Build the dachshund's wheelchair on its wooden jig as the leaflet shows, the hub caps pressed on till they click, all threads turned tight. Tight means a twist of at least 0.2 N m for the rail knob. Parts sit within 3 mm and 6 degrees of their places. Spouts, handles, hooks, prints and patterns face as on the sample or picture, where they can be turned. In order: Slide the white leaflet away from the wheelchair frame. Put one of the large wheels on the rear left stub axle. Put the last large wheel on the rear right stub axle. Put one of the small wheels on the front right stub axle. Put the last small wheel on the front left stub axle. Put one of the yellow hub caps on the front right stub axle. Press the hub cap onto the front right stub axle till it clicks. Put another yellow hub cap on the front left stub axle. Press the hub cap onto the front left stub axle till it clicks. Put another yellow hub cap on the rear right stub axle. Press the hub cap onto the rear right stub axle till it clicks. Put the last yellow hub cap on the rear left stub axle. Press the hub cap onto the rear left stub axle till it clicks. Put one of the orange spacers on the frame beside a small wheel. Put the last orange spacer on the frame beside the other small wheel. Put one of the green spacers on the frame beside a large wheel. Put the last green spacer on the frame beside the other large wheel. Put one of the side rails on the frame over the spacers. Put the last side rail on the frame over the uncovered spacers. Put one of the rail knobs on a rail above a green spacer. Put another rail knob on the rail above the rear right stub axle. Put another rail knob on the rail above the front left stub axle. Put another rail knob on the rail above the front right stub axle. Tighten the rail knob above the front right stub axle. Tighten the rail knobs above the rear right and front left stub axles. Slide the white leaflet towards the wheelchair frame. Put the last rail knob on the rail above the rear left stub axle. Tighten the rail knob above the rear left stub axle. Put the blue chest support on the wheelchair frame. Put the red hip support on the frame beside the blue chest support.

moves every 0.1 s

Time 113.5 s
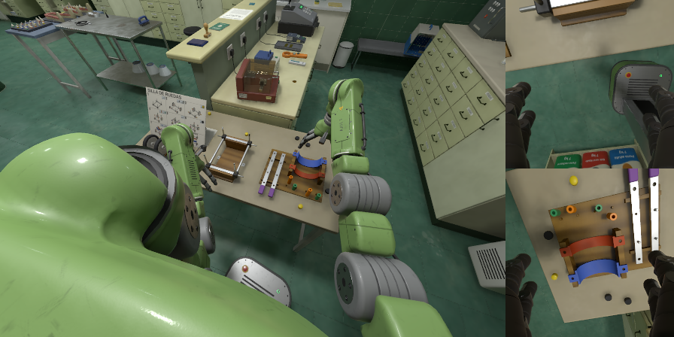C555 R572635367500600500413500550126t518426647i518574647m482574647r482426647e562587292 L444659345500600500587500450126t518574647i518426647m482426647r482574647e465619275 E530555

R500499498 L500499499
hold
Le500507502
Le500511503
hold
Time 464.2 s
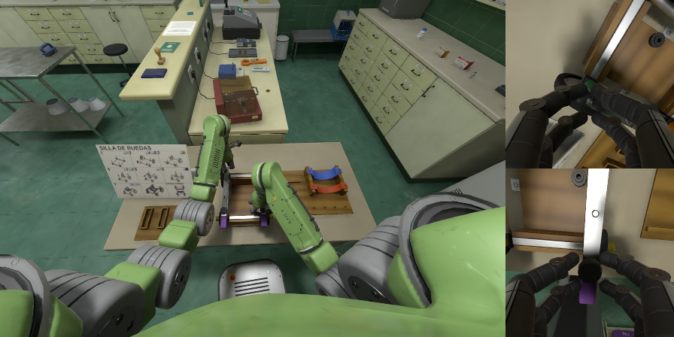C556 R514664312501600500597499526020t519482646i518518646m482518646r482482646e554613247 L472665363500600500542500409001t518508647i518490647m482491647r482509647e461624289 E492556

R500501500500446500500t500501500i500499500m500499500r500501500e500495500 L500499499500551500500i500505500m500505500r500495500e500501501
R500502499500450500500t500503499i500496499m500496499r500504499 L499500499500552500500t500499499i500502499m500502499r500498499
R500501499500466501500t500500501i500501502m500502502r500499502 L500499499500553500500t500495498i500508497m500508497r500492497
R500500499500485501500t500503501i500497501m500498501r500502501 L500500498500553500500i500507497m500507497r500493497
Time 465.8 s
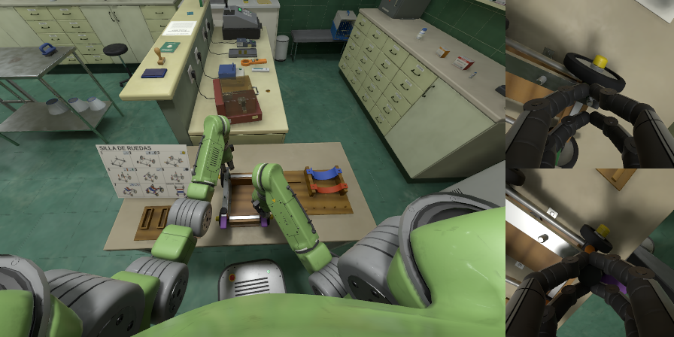C556 R514665312500600500559500419000t519494646i518506646m482507646r482494646e553622248 L472665362500600500464500593000t518505647i518493647m482494647r482507647e460617287 E492556

R500499499500551500500 L500499499500552500500
R500499499500551500500e498505503 L500499499500552500500m500504498
R500499499499551500500 L500499499500553500500
R500499499500551500500e499499502 L500499499501553500500r500496498e500496500
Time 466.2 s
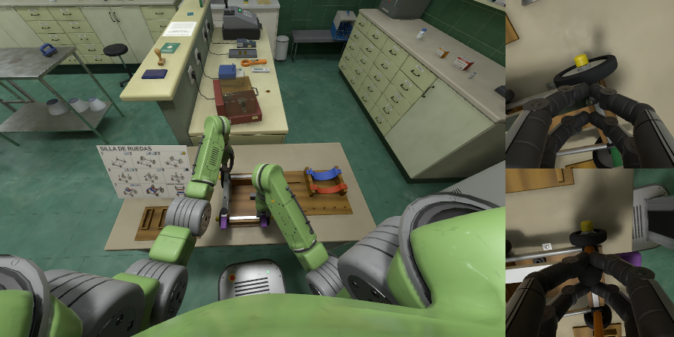C556 R514666312500600499485499401000t519494646i518506647m482507646r482494646e552626249 L471666362500600500542500591000t518505647i518493647m482494647r482507647e460614287 E492556

R500499499500551500500e500497500 L500500498501553500500e500501499
R500499498500551500500 L500500498500552500500t500497498i500504498
R500499499500551500500 L500499499500552500500
R500499499500551500500 L500499499500553500500m500504498
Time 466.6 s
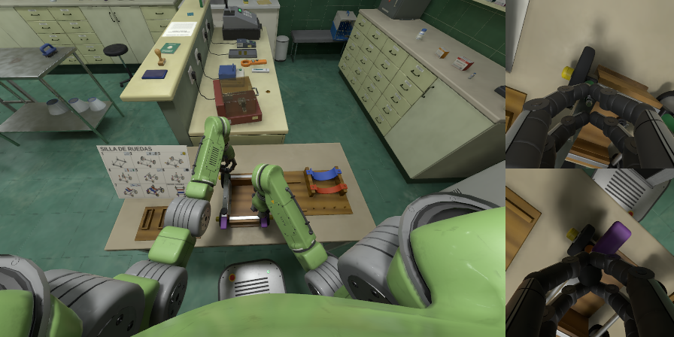C556 R514667312500600500420500440000t519494646i518506647m482507646r482494646e552628249 L472667362500600500594500534000t518506646i518493646m482494646r482507646e460613286 E492556

R500498499500551500500 L500500499500553500500t500497499
R500499499500551500500 L500499499500553500500
R500499499500552500500 L500499499500553500500
R500499499500551500500 L500499498500549500500
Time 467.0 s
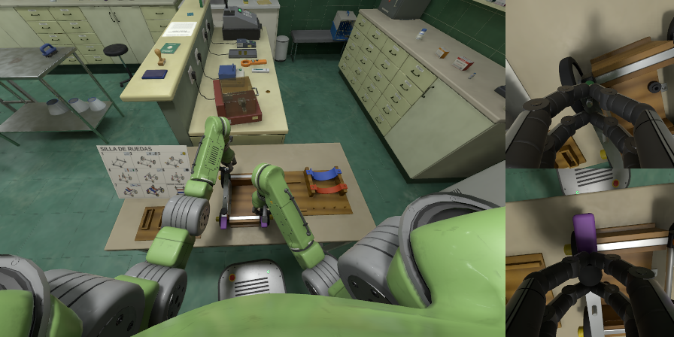C556 R514667312500600500401500514000t519494646i518506647m482507646r482494646e552632250 L472667362500600500590500456000t518506646i518493646m482494646r482507646e460610286 E492556

R500499499500551500500 L500499499500530499500
R500499499500551500500 L500499499500510499500t500498498
R500499499500551500500
R500499499500551500500
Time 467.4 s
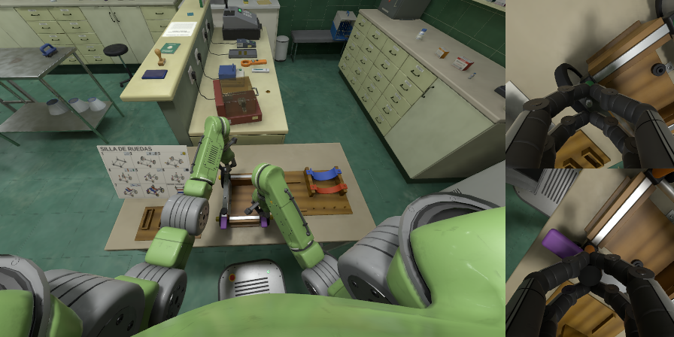C556 R514667312500600500438500579000t519494646i518506647m482506646r482494646e551632251 L472667362500600500581499441000t518506646i518493646m482494646r482507646e460609286 E492556

R500499499500551500500 Li500503498
R500499498501551500500 Lt500497499e500494500
R500499498501551500500
R500499499500548500500 Li500503499r500497498
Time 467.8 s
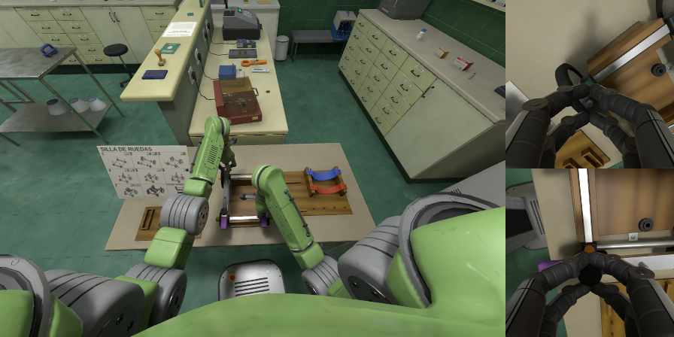C556 R514667312500600500510500599000t519494646i518506647m482506646r482494646e552633250 L472667362500600500581499441000t518506646i518493646m482494646r482507646e460607286 E492556

R500499499500530500500 Lm500503498
R500499499500511500500
Rt499508496i500488494m500490495r500511495
Rt499506497i500490495m500492496r500509496
Rt499505498i500493497m500494497r500507497 Lt500498499
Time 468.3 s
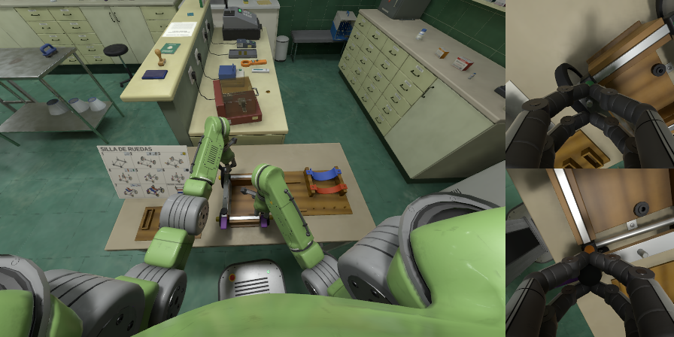C556 R514667312500600500528500596000t519494647i518506647m482507646r482494646e552633250 L472667362500600500581499441000t518506646i518493646m482494646r482507646e460607286 E492556

R500499499500501500500t500502499i500497499m500498499r500502499 L499499499500501500500t500502500i500500499m500499500r500501500
R500499499500502500500t501500500i500501500m500501500r500499500 L499499499500502500500t500509500i500493500m500492500r500508500
R500498499500502500500t500499500i500501500 L500499499500503500500t500513501i500488501m500487501r500512501
Rt500498500i500502500m500502500r500498500 Lm500489501
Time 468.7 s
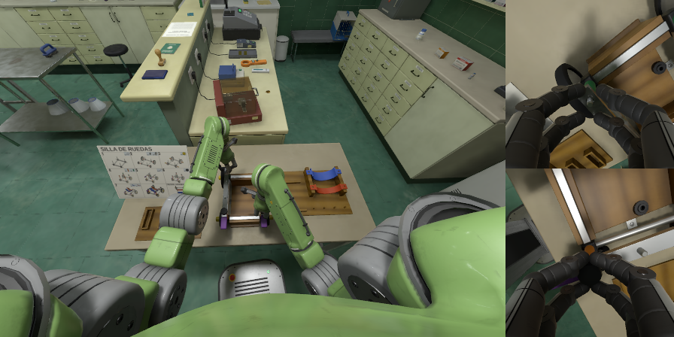C556 R514667312500600500531500595000t519492647i518507647m482508646r482492647e552632250 L471667363500600499579499439015t518516646i518485646m482485646r482515646e460607286 E492556

R500498499500494500500t500498500i500502500m500502500 L500498498500494500500
R500497498500483500500t500494500i500507500m500506500r500494500 L500497498500483500500t500501500i500498500m500498500r500502500
R500497498501467500500t499489499i500511499m500511500r500489499 L500497499500467500500
R499497499501454500500t499490499i500511499m500511500r500489499 L500498499500454501500t500499500
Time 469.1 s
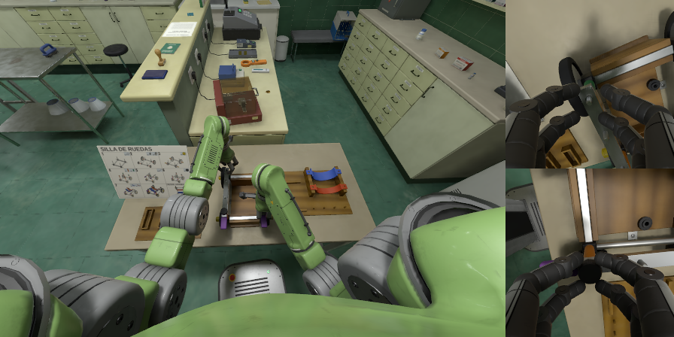C556 R514666312500600501495499600015t519484646i518515646m482516646r482485646e552631250 L471666363500600500596499471022t518519647i518481647m482481647r482518647e460608286 E492556

R500499499500449500500t499496500i500506499m500505500r500495500 L499499499500449501500m500501500
R500499499500449500500i500501500m500500501 L500499499501449500500i500501500
R500499499500450500500m500498500 L500499499501449500500t500499500r500499500
R500500499500450500500t500501500r500501500 L500500499500450500500
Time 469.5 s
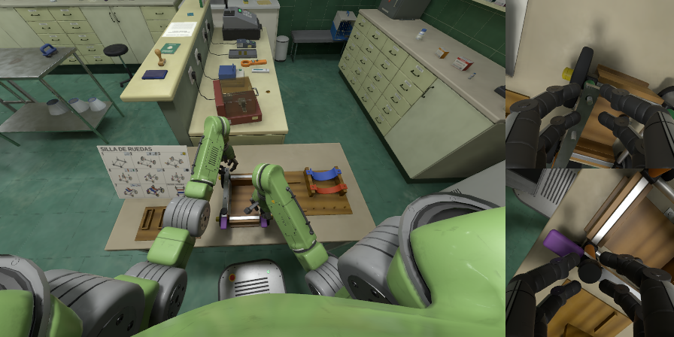C556 R514666312499600500426500568020t518482647i518518646m482518647r482482646e552627249 L471666362500600500589500546020t518518647i518482647m482482647r482518647e460612286 E492556

R500500499500450500500 L500500499500450500500
R499499499500450500500i500499500 L499499499500450500500
R500499499500450500500 L500499498500450500500
R500500499501450500500 L500499499500450500500
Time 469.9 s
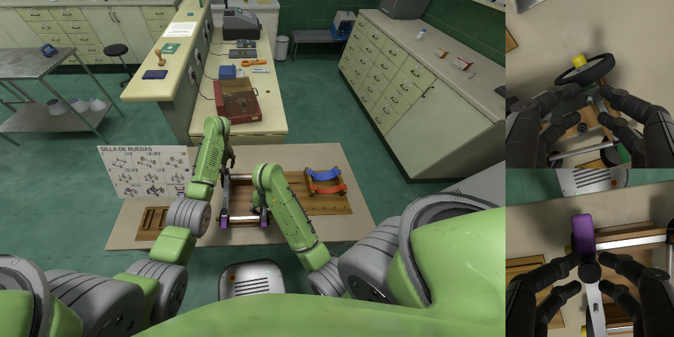C556 R514666312499600499400499498019t518482647i518518646m482518646r482482646e553623248 L471666362500600500532500595019t518517647i518482647m482482647r482518647e460615287 E492556

R500500499501450500500 L500499499500450500500
R500499498500450500500 L500499499500450500500
R500499499500450500500 L500500499500449500500
R500500499500450500500 L500500499500450500500
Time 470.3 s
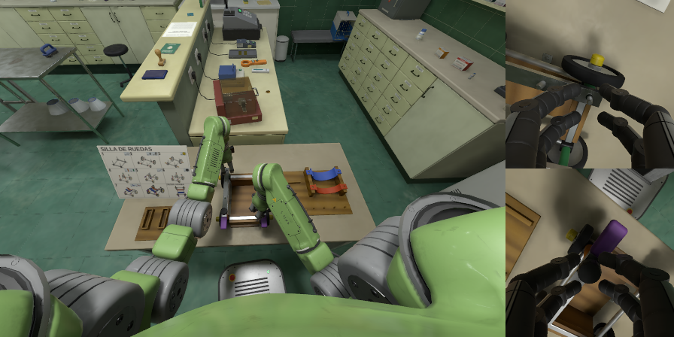C556 R514666312500600499429499429019t518482647i518517646m482518646r482482646e553620248 L471666363500600500457500590019t518517647i518482647m482482647r482518647e460618287 E492556

R500500499500450500500e500498501 L500499499500450500500e500502502
R500499499500450500500e499502501 L500499499500450500500e500499500
R500499499501450500500 L500500499500450500500
R499500499501449500500 L500500499500450500500
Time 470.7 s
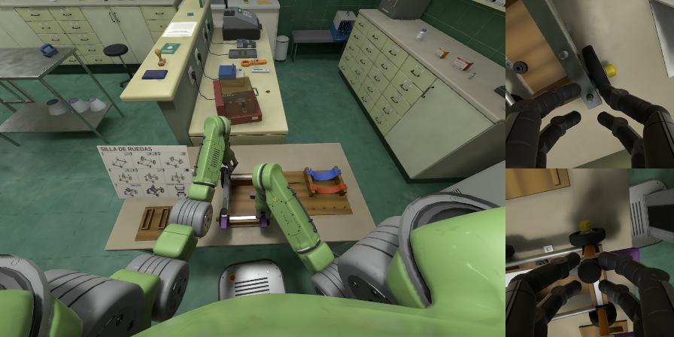C556 R514666312500600500498500400019t518482647i518517646m482518646r482482646e553618247 L471666362500600500407500536019t518517647i518482647m482482647r482518647e461619288 E492556

R500500499500450500500e499503502 L500499498500450500500e500502502
R500499499500450500500 L500499499500450500500
R500499499500449500500 L499499499500449500500
R500499499500450500500 L499499499500449500500
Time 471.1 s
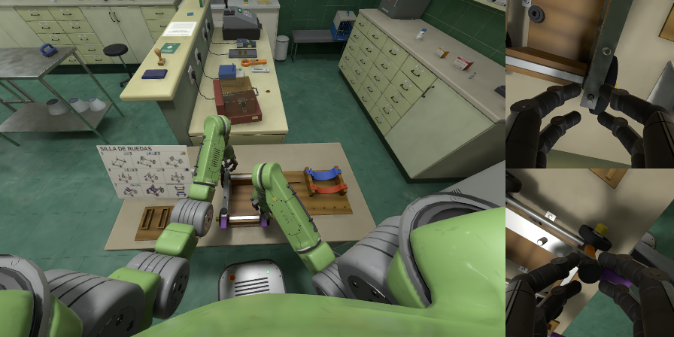C556 R514665312500600499568499427019t518482647i518517646m482518646r482482646e553617247 L471665362500600500408500461019t518517647i518482647m482482647r482518647e461620288 E492556

R500500498500450500500 L500500498500450500500
R499499499501450500500 L500499499500450500500
R499499499501450500500 L500499499500450500500
R500500499500450500500 L499499499501450500500
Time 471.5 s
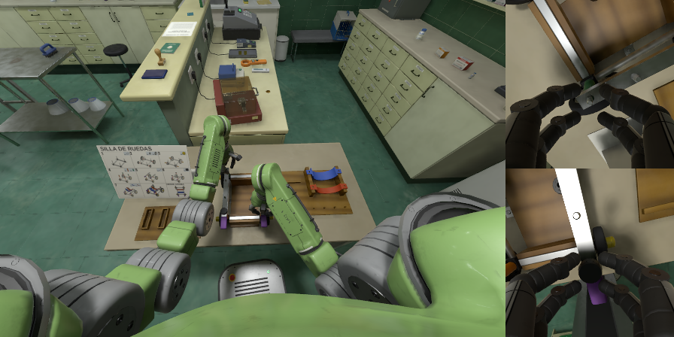C556 R514665312501600500600499494019t518483647i518517646m482518646r482482646e554613247 L471665362500600500460499408019t518517647i518482647m482482647r482518647e461622289 E492556

R500501499500448500500 L500500499501448500500
R500501499500448500500 L500501499500448500500
R500501499500453500500 L500501499500453500500
R500501499500460500500t500503500i500498500m500498500r500502500 L500502499500460500500t500497500i500503500m500503500r500497500
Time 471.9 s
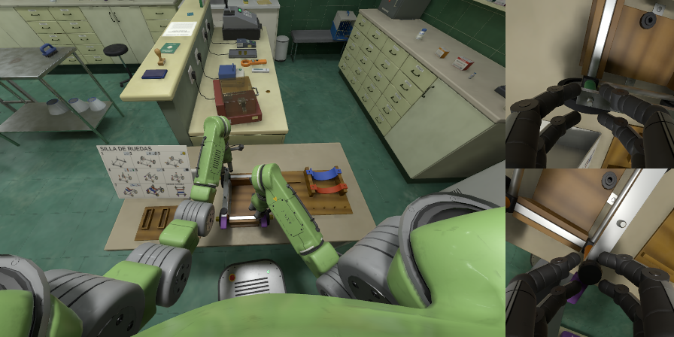C556 R514666312501600500578499563019t518483647i518517646m482518646r482482646e554611246 L471666362500600500532500405019t518517647i518482647m482482647r482517647e461624289 E492556

R500500499500474500500t500505500i500496500m500495500r500504500 L500501499500474500500t500495500i500505500m500505500r500495500
R500500499500489500500t500505500 L500500499500489500500t500495500i500505500m500505500r500495500
R500500499500499500500t500505500i500496500m500495500r500504500 L500499499501499500500t500495500i500505500m500505500r500495500
R500500498500508500500t500505500i500496500m500495500r500504500 L500499499501508500500t500495500i500505500m500505500r500495500
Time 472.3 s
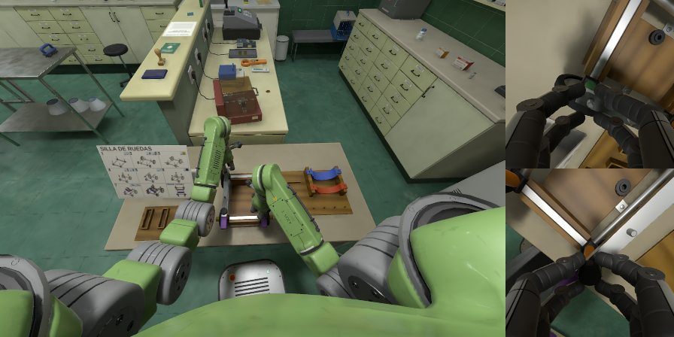C556 R514666312501600500568500573008t518489647i518513646m482512647r482486646e554612246 L471667363500600500546500411007t518511647i518488647m482488647r482512647e461625289 E492556

R500499499500527500500t500505500i500496500m500495500r500504500 L499499498500527500500t500495500i500505500m500505500r500495500
R500499499500545500500t500505500i500496500m500495500r500504500 L499499498500545500500t500495500i500505500m500505500r500495500
R500500499500552500500t500501500i500496500m500495500r500504500 L500500499500553500500t500496500i500505500m500505500r500495500
R500500499500554500500i500495500m500499499r500504500 L500499499500554500500t500498499i500504499m500503499r500497499
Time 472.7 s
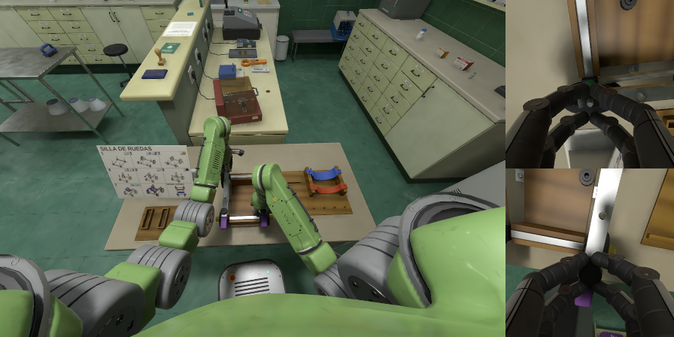C556 R514666312500600500599500516002t518491647i518509647m482509647r482490647e554615247 L471667362500600500481500402000t518506647i518492647m482493647r482507647e461624289 E492556

R500499499500555500500i500495500m500500499r500505500 L500499499500554500500t500494497i500509496m500509496r500491496
R500499498501554500500t500500499i500495500r500505500 L500500499500554500500m500508496r500492496
R500499499500554500500t500505498i500496498m500493498r500504498 L500499499500554500500t500495499i500506498m500506498r500494498
R500499499500554500500t500509496i500491495m500488495r500509495 L500499498500554500500t500496499i500506498
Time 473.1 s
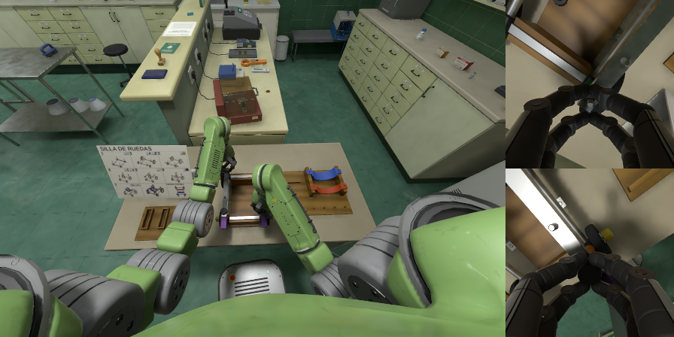C556 R514666312500600500578500438000t519492647i518507647m482508647r482492647e553620247 L471667362500600500415500447000t518505647i518493647m482494647r482506647e461622288 E492556

R499500499500554499500t500512495i500487493m500484493r500513493 L500499499500554500500
R499499499500554500500t500510496m500486494 L499500499500555500500t500496498
R500498499500554500500 L500500499500554500500r500495498
R500498499500555500500i500488494m500488495 L500499499500554500500i500506497
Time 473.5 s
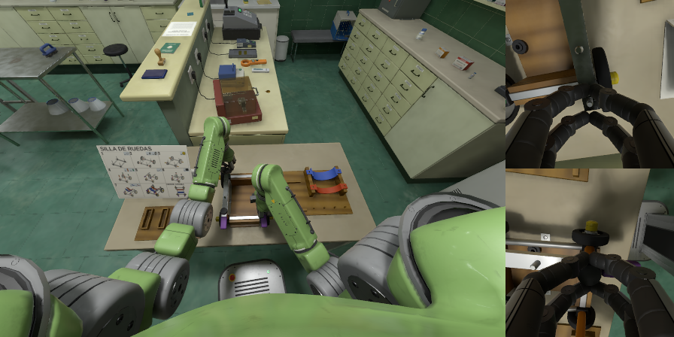C556 R514666312500600500507500400000t519494646i518506646m482506646r482493646e553625249 L471667363500600500404500527000t518505647i518493647m482494647r482506647e460620288 E492556

R500499499500554500500m500487494r500511495e499501501 L500499498500554500500m500505497e499496501
R500498499500554500500e500498501 L500499498501554500500t500497498
R500498499500554500500e499498501 L500499499501554500500i500505498m500505498e500498499
R500499499500554500500e500499501 L500500499500554500500e500501501
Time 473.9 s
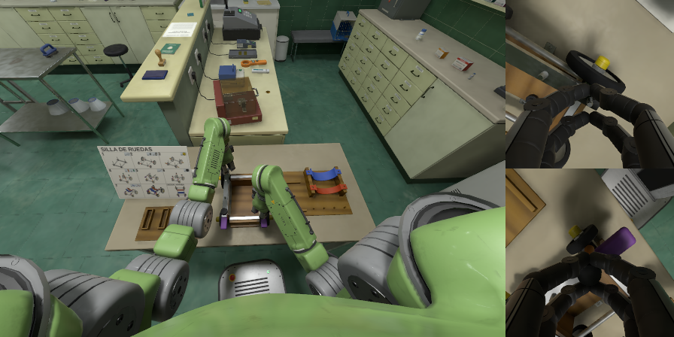C556 R514667312500600500432500427000t519494646i518506646m482506646r482493646e553626249 L472668362500600500454500589000t518506646i518493647m482493646r482506647e460620287 E492556

R500498499500554500500 L500499499500554500500i500505498m500505498
R500498499500554500500 L500499499500554500500
R500498499500554500500 L500499499500555500500r500496498
R500498499500555500500r500512494 L500499498501555500500
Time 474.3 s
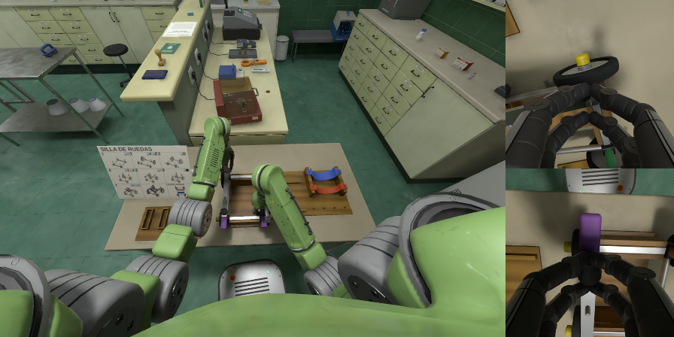C556 R514667312500600500400500500000t519494646i518506646m482506646r482493646e552629249 L472667362500600500535500594000t518506646i518493647m482494647r482506647e460618287 E492556

R500498498500554500500t499509496 L499499498501554500500m500504498
R500498498500554500500 L500500498500554500500
R500498499500554500500 L500500499500554500500i500504498r500496498
R500498499500554500500 L500499499500554500500t500497498
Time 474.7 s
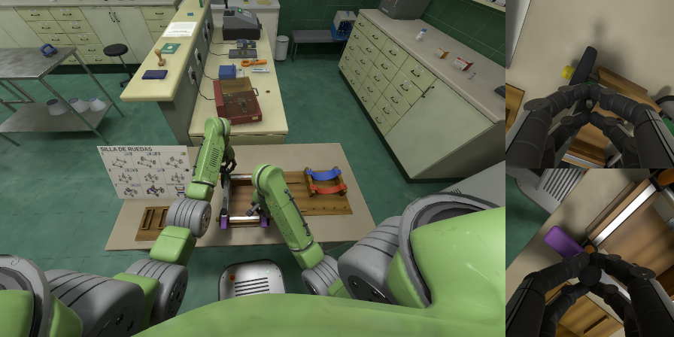C556 R514667312500600500432500573000t519494646i518506646m482506646r482493646e552633250 L471668362500600500592500539000t518506646i518493647m482493646r482506646e460615287 E492556

R500498499500554500500 L500498499500554500500
R500498499500554500500 L500499498500554500500t500498499
R500498498501555500500 L499500498501554500500
R500498498501551500500 L500500499500551499500
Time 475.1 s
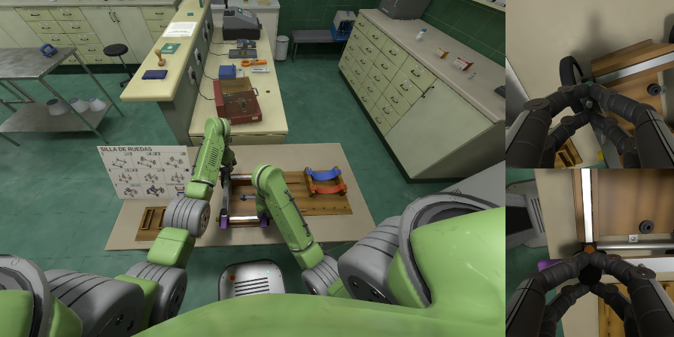C556 R514667312500600501508499600000t519494646i518506646m482506646r482493646e552633250 L471668362500600500591500459000t518506646i518493646m482494646r482506646e460612286 E492556

R500498499500531500500 L500499499500532500500
R500498499500511500500e499499502 Le500490500
Rt499507496i500489495m500489495r500510495
Rt499506497i500491496m500491496r500508496
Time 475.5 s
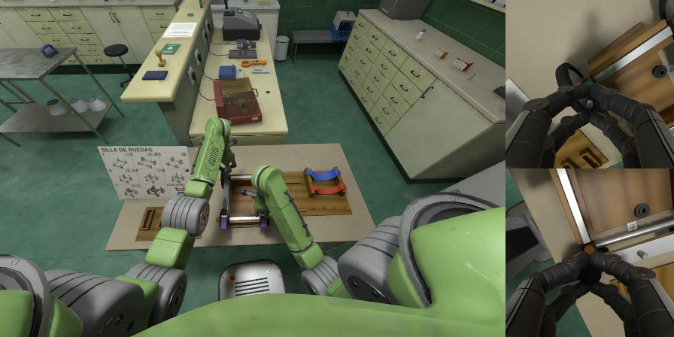C556 R514668312500600500526500597000t519494646i518506646m482506646r482493646e552634250 L471668362500600500582500443000t518506646i518493646m482494646r482506646e460609286 E492556

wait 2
Rt500505498i500493497m500493497r500507497 Lm500503498r500497498
R500498499500501500500t500502499i500498499m500498499r500502499 L500499499500501500500t500501499i500500499m500499499r500501499
R500498499500502500500t500499500i500501500m500501500r500499500 L500499499500503500500t500509500i500492500m500492500r500508500
R500498499500503500500t500499500i500501500m500501500r500499500 L499499499500503500500t500513501i500487501m500488501r500512501
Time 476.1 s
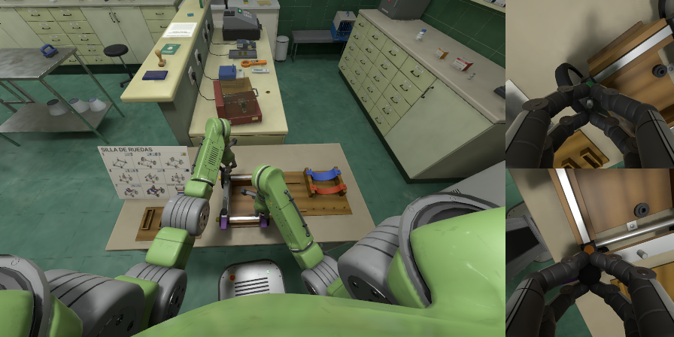C556 R514668312500600500527500596000t519493647i518507647m482507646r482492646e552634250 L472668362500600500581500442001t518509646i518492646m482492646r482508646e460609286 E492556

R500498499500501500500t500498500i500502500m500502500r500498500 L499498498t500511501r500511501
R500497499500494500500t500498500i500502500m500502500r500498500 L500497498500494500500t500505500i500494500
R500496499500483500500t499494500i500507500m500506500r500494500 L500497499500483500500m500498500r500502500
R500497499500467500500t499490499i500510499m500510499r500490499 L500497499500467500500
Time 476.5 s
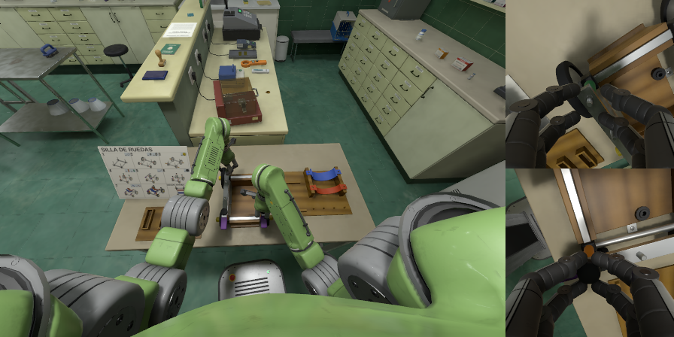C556 R514667312500600500517500599005t519489647i518511647m482510647r482488647e552632250 L471668362500600500587500451022t518519646i518482647m482482647r482519647e460610286 E492556

R500498498500454500500t499490499m500510499r500491499 L500498499500453500500t500499500
R500499499500449500500t500495500i500504500m500505500r500496500 L500499499501448500500
R500500499500448500500t500500501r500500501 L499499499501447500500i500501500
R500500499500448500500 L500499499500446500500t500499500m500501500r500499500
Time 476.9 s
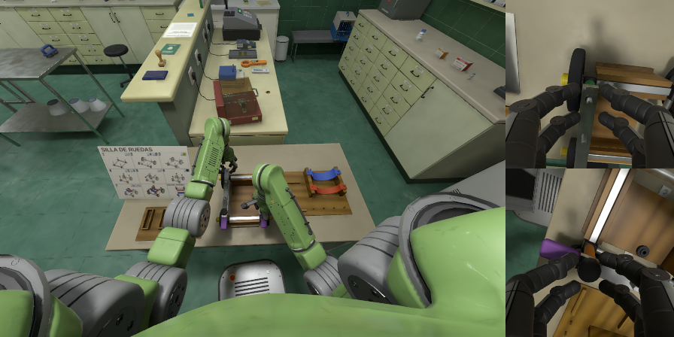C556 R514667312500600500446500584021t519481646i518518646m482518646r482481646e552629249 L471667362500600500597500524021t518518646i518482646m482482647r482519647e460613286 E492556

R499499499501449500500 L500499499500446500500
R500499499501449500500r500501500 L500499499500446500500
R500500498500449500500 L500499499500447500500
R500500498500449500500 L500499499500447500500
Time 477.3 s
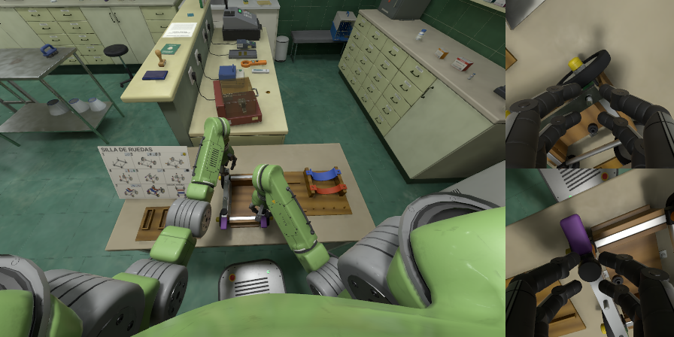C556 R514667312499600500402500521019t519482647i518518647m482518646r482482647e553625248 L471667362500600500549500587019t518517646i518482646m482483647r482518647e460616287 E492556

R500499499500448500500 L500500499500447500500
R500499499500448500500 L500500499500446500500
R500500499500449500500 L500499499500446500500
R500500499500449500500 L500499499500447500500
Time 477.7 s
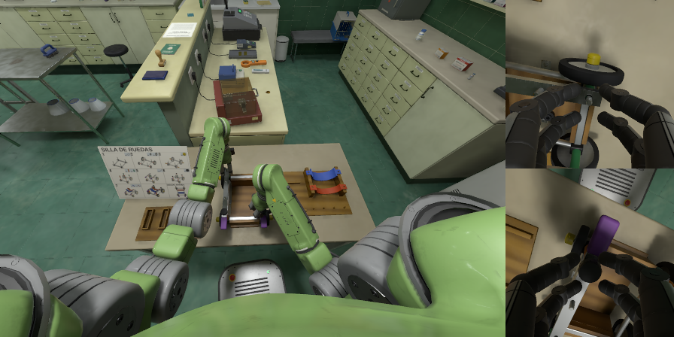C556 R514667312500600499416499446019t519482647i518518647m482518646r482482647e553621248 L471667362500600500471500596019t518517646i518482646m482483647r482518647e460619287 E492556

R500499499500448500500 L500499499500446500500
R500499499501449500500e500497500 L500499499500446500500e500502501
R500499499501449500500 L500499499500447500500
R500500499500449500500e500500501 L499500498500447500500e500501501
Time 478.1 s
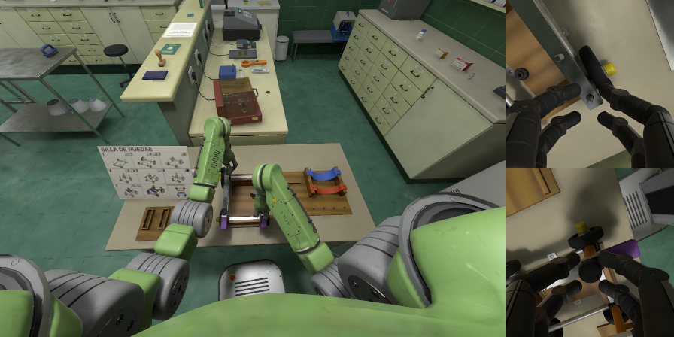C556 R514667312500600500478500402019t519482647i518518647m482518646r482482647e553618247 L471667362500600500410500544019t518517646i518482646m482483647r482518647e460621288 E492556

R499500499500449500500 L500499499500446500500
R499499499500449500500 L500500499500446500500
R500499498500448500500 L500501499500448500500
R500499499501448500500e500508501 L500501499500453500500e500502501
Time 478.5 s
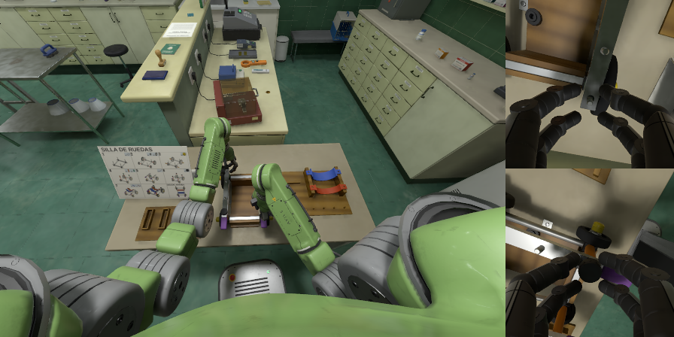C556 R514667312500600499554499416019t519482647i518518647m482518646r482482647e554616247 L471668362500600500406500465019t518517646i518482646m482483647r482518647e461622288 E492556

R500500499501449500500 L500501499500460500500t500498500i500502500m500503500r500497500
R500499499500449500500 L500501499500474500500t500496500i500504500m500505500r500495500
R500499499500448500500 L500499499500489500500t500496500i500504500m500505500r500495500
R500501499500447500500 L499500498500499500500t500496500i500505500m500505500r500495500
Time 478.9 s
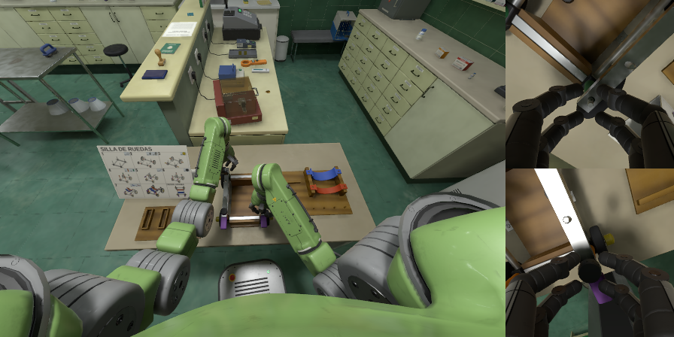C556 R514666312500600500598500478019t519482647i518518647m482518646r482482647e554615247 L472667362500600499428499431013t518514646i518485646m482486647r482514647e461622288 E492556

R500502498500448500500 L499499499501508500500t500496500i500505500m500505500r500495500
R500501499500453500500 L500499499500526500500t500496500i500505500m500505500r500495500
R500501499500460500500t500504500i500497500m500498500r500503500 L500500498500543500500t500496500i500505500m500505500r500495500
R500501499500475500500t500506500i500495500m500496500r500506500 L500500499500551500500t500496500i500505500m500505500r500494500
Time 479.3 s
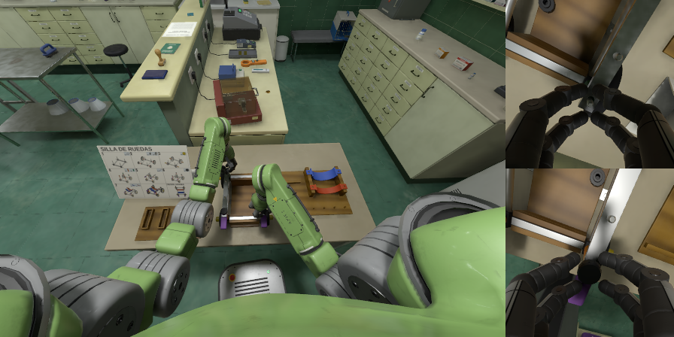C556 R514667312501600500588499547018t519483647i518517647m482517646r482483647e554612246 L471667362500600500408500461002t518509646i518491647m482492647r482508647e461621288 E492556

R500500499500489500500t500506500e500498500 L500499499500552500500t500496500i500505500m500504500e500502502
R500499499500499500500t500506500i500495500m500496500r500506500 L500499499500552500500t500499499i500502499m500504498r500496498
R500499499500508500500t500506500i500495500m500496500r500506500 L499499499500552500500t500495498i500508497m500510496r500491496
R500499499501525500500t500506499i500495500m500496500r500506499 L499500499500553500500i500507497m500509496
